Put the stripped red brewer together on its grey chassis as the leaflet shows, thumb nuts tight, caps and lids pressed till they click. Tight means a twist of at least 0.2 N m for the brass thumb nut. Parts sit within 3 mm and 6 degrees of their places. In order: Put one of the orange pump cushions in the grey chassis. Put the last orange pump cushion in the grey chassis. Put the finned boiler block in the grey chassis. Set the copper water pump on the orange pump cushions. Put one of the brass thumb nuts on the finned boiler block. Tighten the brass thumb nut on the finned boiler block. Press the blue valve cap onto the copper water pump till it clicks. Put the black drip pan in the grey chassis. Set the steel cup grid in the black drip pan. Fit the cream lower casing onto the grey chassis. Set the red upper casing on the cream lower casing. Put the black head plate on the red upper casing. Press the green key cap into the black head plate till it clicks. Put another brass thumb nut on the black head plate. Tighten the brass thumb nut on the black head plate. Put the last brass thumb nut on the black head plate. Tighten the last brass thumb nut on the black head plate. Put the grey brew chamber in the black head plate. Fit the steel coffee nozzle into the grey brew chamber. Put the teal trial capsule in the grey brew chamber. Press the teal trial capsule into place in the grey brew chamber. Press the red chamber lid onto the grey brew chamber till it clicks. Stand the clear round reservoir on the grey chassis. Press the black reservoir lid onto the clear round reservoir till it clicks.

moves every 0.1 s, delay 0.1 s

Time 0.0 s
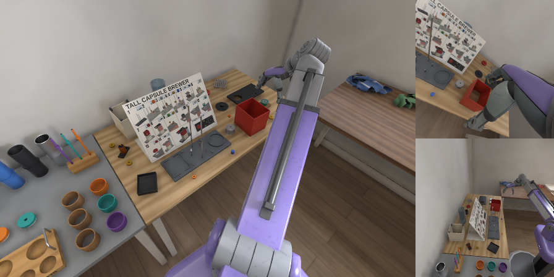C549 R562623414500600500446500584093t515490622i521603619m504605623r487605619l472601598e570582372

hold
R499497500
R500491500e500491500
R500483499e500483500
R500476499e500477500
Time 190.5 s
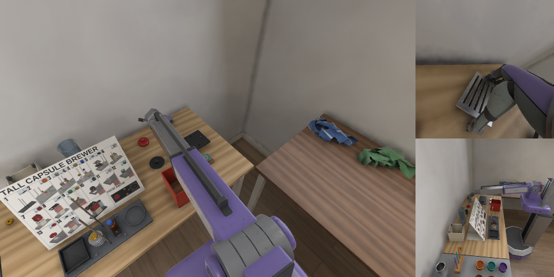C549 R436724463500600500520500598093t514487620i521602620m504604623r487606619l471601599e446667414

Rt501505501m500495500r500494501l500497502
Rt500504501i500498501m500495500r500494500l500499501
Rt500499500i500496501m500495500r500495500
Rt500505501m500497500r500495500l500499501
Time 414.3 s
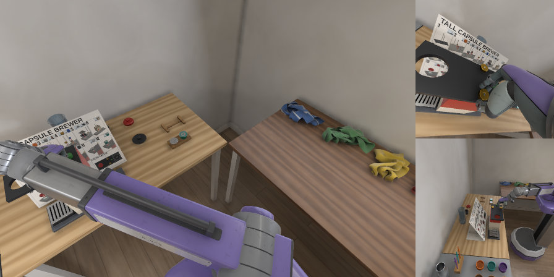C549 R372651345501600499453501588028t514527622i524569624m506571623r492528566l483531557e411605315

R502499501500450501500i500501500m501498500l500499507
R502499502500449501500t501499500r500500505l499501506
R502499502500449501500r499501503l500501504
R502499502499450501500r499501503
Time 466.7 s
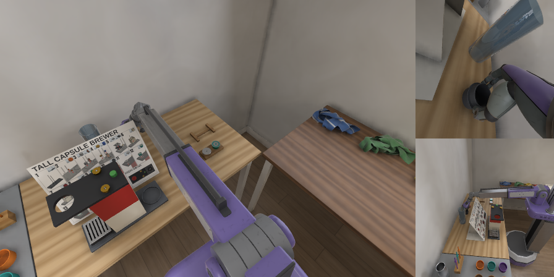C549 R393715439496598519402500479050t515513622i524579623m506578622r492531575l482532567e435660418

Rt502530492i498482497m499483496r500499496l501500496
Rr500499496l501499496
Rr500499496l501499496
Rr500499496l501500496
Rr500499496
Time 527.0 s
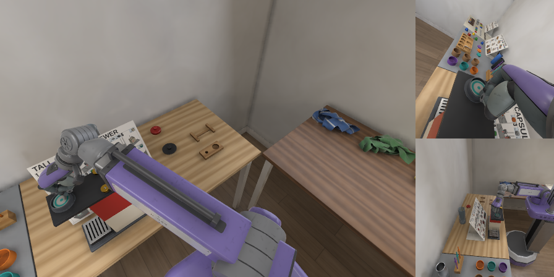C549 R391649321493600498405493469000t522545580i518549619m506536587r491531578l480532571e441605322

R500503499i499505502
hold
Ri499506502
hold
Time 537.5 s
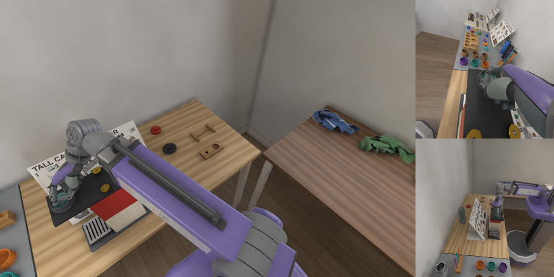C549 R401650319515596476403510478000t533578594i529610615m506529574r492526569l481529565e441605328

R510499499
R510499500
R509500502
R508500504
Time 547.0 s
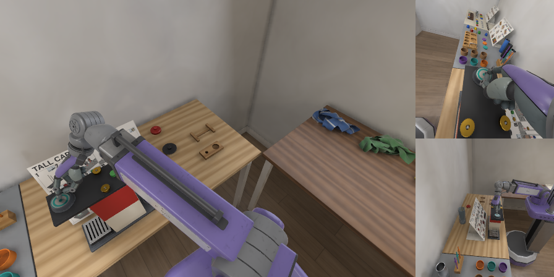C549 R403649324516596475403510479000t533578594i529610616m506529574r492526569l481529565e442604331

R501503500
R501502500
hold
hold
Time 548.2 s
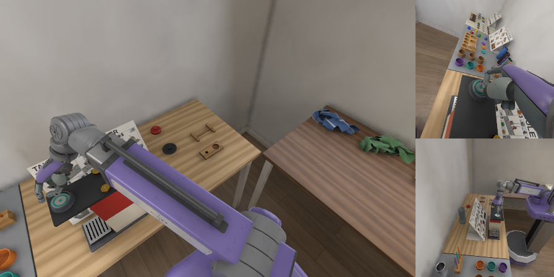C549 R395642319508599490404505473000t533578594i529610616m506529574r492526569l481529565e438598323

R489495493506497505500
hold
R501499500500500501500
hold
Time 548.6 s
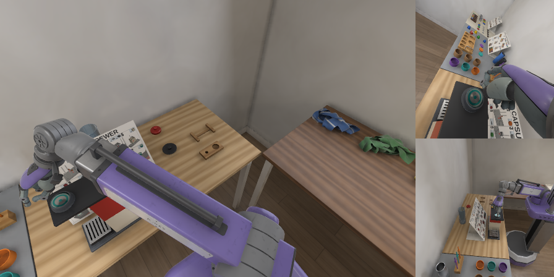C549 R389641316501600500405501469000t533578594i529610616m506529574r492526569l481529565e436597318

hold
Rt500493508i499499501m500501505
Rt497470523i498497502m499508523r500501501l501500500
Rt491442529i496495503m499536543r500501502l501501502
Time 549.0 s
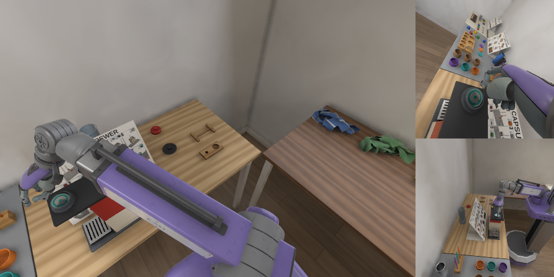C549 R389641316501600500405501469000t533576596i529610616m506529575r492526569l481529565e436597318

Rt487426519i496495503m501566541r500503506l502501502
Rt486441505m501563523l501503505
Rt490466497m501540505
Rm501517499r499501502l500502503
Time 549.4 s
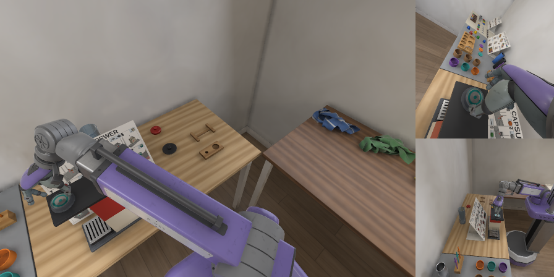C549 R389641316501600500405501469078t520503625i524604619m506588624r492529574l482530567e436597318

Rr499501502
R501501500t499501500i500498501m500499500r499502502l501501501
R501507501t500505500i500495502m500494500
R501512501t500509500i500492502m500491500r500501501
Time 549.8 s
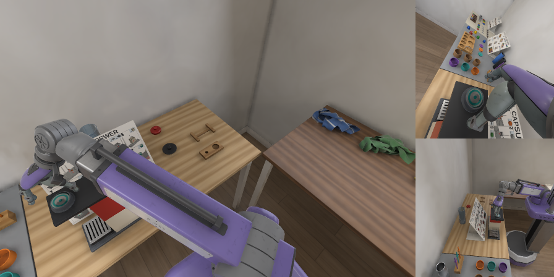C549 R389641316501600500405501469093t515490622i524603619m506604623r491530577l481532570e436597318

R501514500t500510500i500491503m500490500
R501513500500500501500t500511500i500491502m500489500
R501511500t500511500i500493502m500489500
R501509500t500511500i500492501m500489500
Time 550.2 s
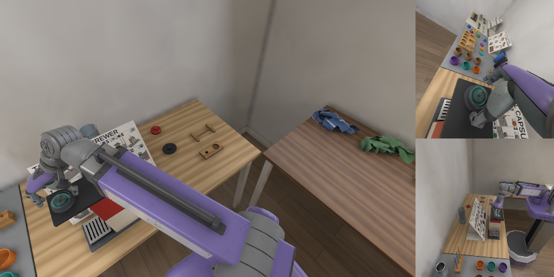C549 R389647316500600500405500469072t515504622i524592622m506590623r491531578l481532570e437603318

R501507500t500508500i500491501m500489500
R501505500t500506500i500490500m500495500
R502503501t500505500i500490500m500500499
R502502501t500495500i500503500m500498500
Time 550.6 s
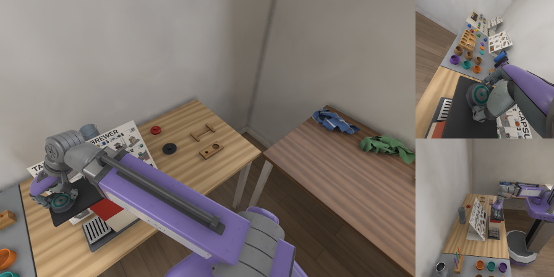C549 R389650316500600500405500469053t515513622i524581623m506581623r491531578l481532570e437605318

Rt500506499i499500500m500491498r500499498l501500499
R501500500t501518497i499493500m500486497r500499496l502499496
Rt502527494i499487500m499483496r500499496
Rm499483496r500499496l502499496
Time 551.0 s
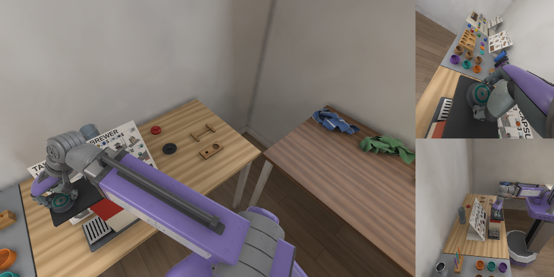C549 R389651317500600500405500469051t515514622i524581623m506580623r491531576l482532569e437605318

Rt502527492i499486498m499480495r500499496l502500496
Rr500499496l501500496
Rm500481495r500499496l501499496
Ri499488499r500499496l501499496
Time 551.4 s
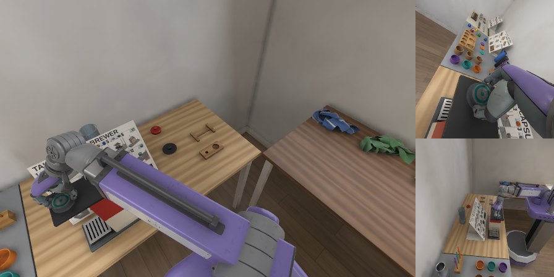C549 R389651316500600500405500469049t516515622i524579623m505578623r492530572l483531563e437605318

Rr500499496
Rt501527493i499487499r500499496l500500498
Rr500500496l500501498
hold
hold
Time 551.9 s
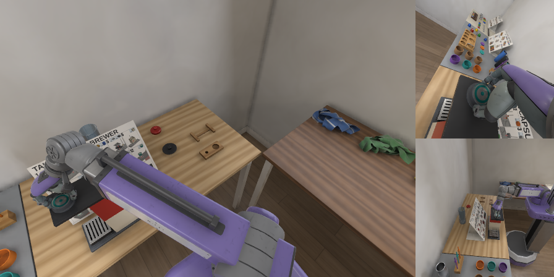C549 R389651316500600500405500469049t516515622i524580623m506579623r492528566l483531557e437605318

R502497500r500500497
R502495500
R502491500
R502488500
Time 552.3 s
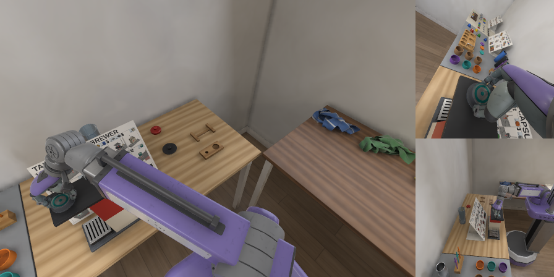C549 R389649316500600500405500469049t516515622i524580623m506579623r492528565l483531557e437604318

R501484500
R501482500
R502481500
R502481500
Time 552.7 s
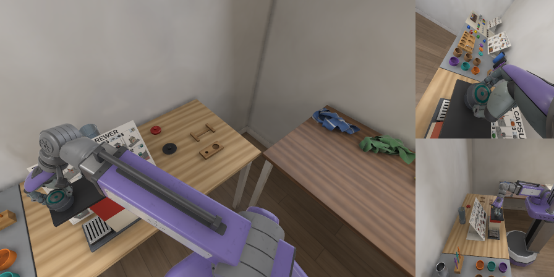C549 R389642316500600500405500469049t516515622i524580623m506579623r492528565l483531557e437598318

R502483501
R503485503
R508489506
R514493510
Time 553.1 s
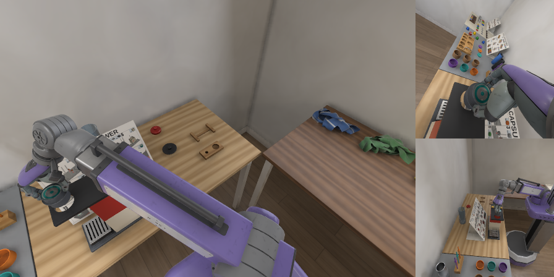C549 R390637318500600500405500469049t516515622i524580623m506579623r492528565l483531557e438594319

R518496514
R520499515
R519501514
R516503513t500527493
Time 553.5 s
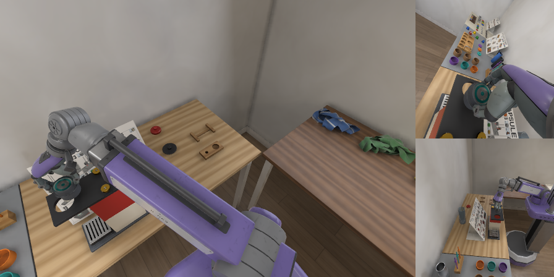C549 R398636323499600500405499469049t516515622i524580623m506579623r492528565l483531557e444594323

R511504509
R507504505
R504503502
R502502501
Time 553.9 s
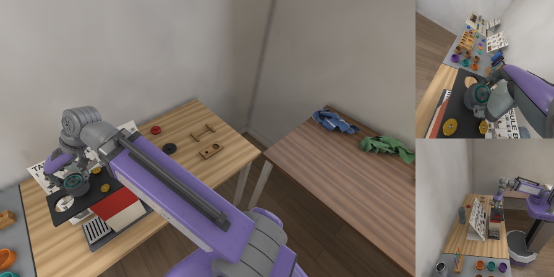C549 R401638326500600500405500469049t515515622i524580623m506579623r492528565l483531557e447595325

hold
hold
R502499500
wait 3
R501500500
R501501500
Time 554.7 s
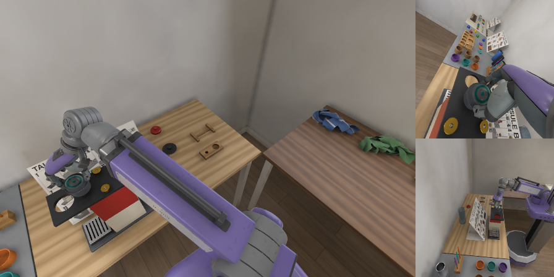C549 R401639326500600500405500469049t515515622i524580623m506579623r492528565l483531557e447596325

R501502500
R501502500
R502502500
R502502501
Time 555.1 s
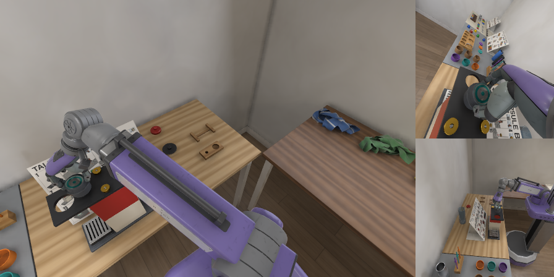C549 R401640326500600500405500469049t515515622i524580623m506579623r492528565l483531557e447597325

hold
hold
R501499500
hold
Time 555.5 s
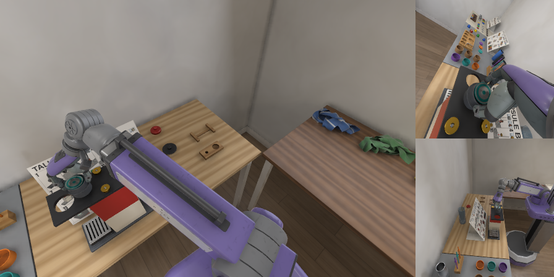C549 R401641326500600500405500469049t515515622i524580623m506579623r492528565l483531557e447597325

hold
R501501500
R501502500
R501503500
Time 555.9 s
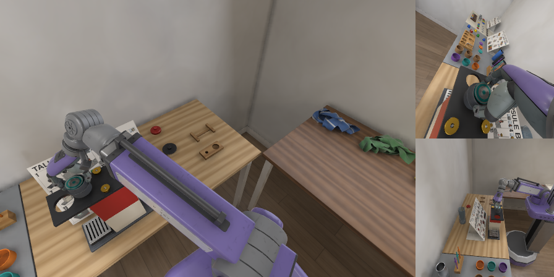C549 R401641326500600500405500469049t515515622i524580623m506579623r492528565l483531557e447598325

R502503500
R502503501
R501502501
R501502500
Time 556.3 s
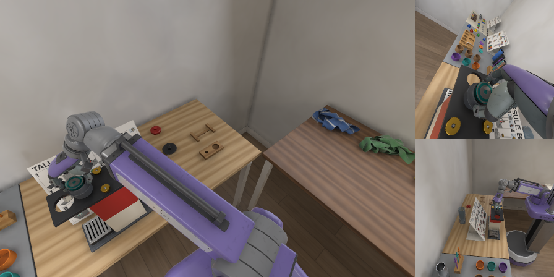C549 R401643326500600500405500469049t515515622i524580623m506579623r492528565l483531557e447599325

hold
R502500500
hold
hold
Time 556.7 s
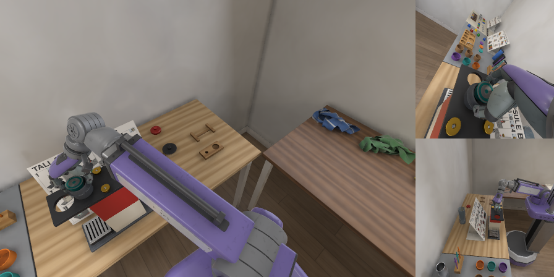C549 R401643326500600500405500469049t515515622i524580623m506579623r492528565l483531557e447599325

Rt500521495i499490499m500486496
R501499500500499500500t500507499i500497500m500495499r500500499
R501499500500500500500t500499500i500501500m500501500r500499500l501500500
Rr499500500l500500499
R501498501i500501500m500501500r500500499l499500500
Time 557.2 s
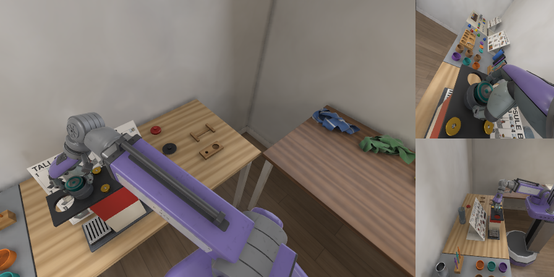C549 R401643326500600500405500469053t515513622i524581623m506580623r492528565l483531556e447599325

R501497501t500499500i500501500l500500501
R502494500497499502500t500497500i500503500m500503500
R502492500495499504500t500494500i500505500m500506500r500500503l501500504
R502491501494500505500t500496500m500505500r500501506l500500505
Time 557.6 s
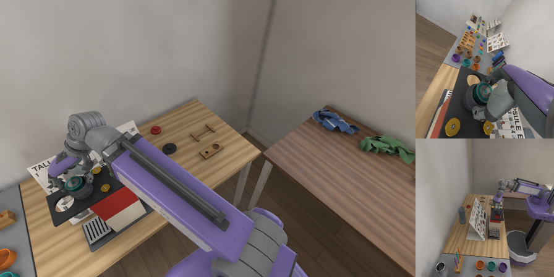C549 R401641326497600496405496469059t515510622i524585623m506584623r492528566l483531557e448599326

R501492501494500505500t500499500i500502500l500501509
R501494501495499504500r499503506l500500505
R502497501496499503500i500499500r499502506l500500506
Rr499502504l500500505
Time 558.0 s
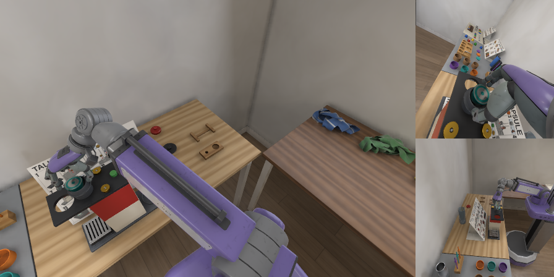C549 R401639326492599490406489468063t515509622i524587623m506586623r492530573l483531564e449599329

Rr500501503
Rr500500502
Rl500501502
R501499500501501499500t500502500i500499500m500498500l500501502
R500499499503502497500t500505500i500495500m500495500l500501502
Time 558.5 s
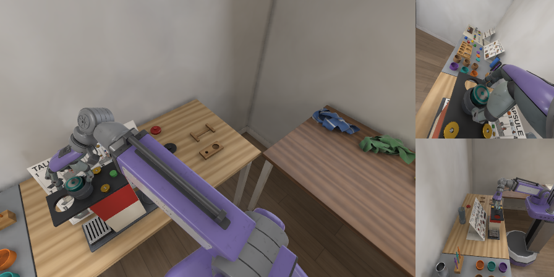C549 R401639326491599489406488469062t515509622i524586623m506586623r491531578l482531569e450599329

R499499498505502495500t500509500i500492500m500492500
R499499499t500511500i500490500m500490500
R500499500502500499500i500494500m500495500
Rt500502500i500499500m500495500
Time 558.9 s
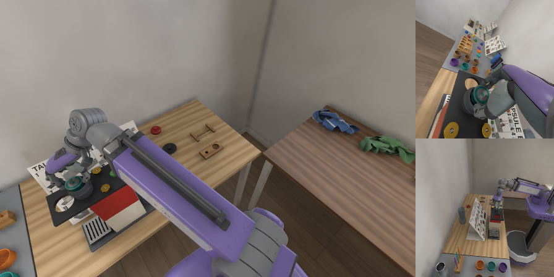C549 R400639326496600494405495470044t515517623i524577623m506577623r491531578l482532570e448597327

Rt500497499i499497500m500498499
Rt501502499i499495500m500496499r500499497l501500498
Rt501509498i499493500m500495499r500499496l501499496
Ri500496499m500497499r500499496l502499496
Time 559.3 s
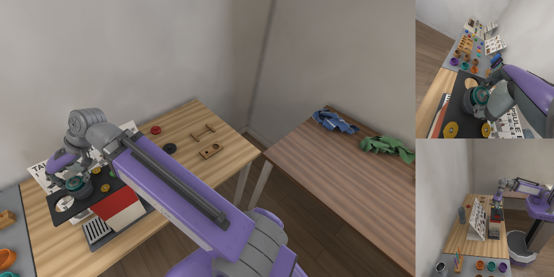C549 R400639325496600494405495470044t515515622i523575623m506575623r491531577l482532569e448597327

Rt501514497i500492499m500493499r500499496l502499496
Ri500491499m500492499r500499496l501499496
Rr500499496l501499496
Rt500512498r500499496l501500496
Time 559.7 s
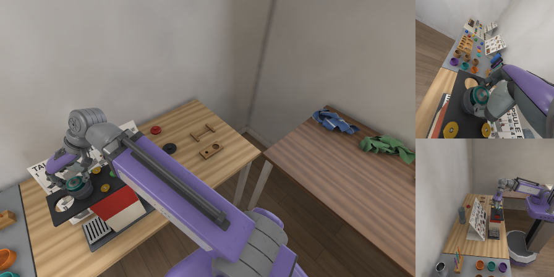C549 R400639325496600494405495470042t515517622i524574623m506574623r492529572l484530562e448597327

Rr500499496
Rr500499496l500500498
Rr500499496l500500498
hold
R501498500r500500496l500501499
hold
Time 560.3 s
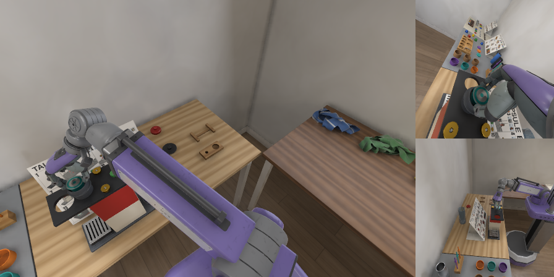C549 R400639325496600494405495470042t515516622i524574623m506574623r492528567l484530558e448597327

R502498500501500499500
R503499500503500498500
hold
R502500500501500499500
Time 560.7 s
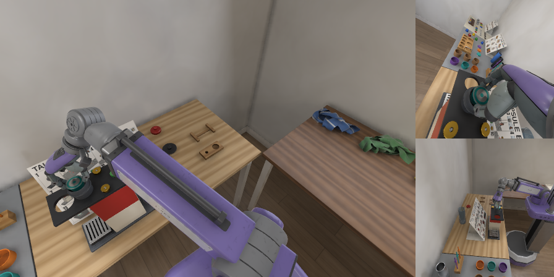C549 R400639325498600496405497470042t515516622i524574623m506574623r492528565l483531557e447597326

hold
hold
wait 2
R501500500
hold
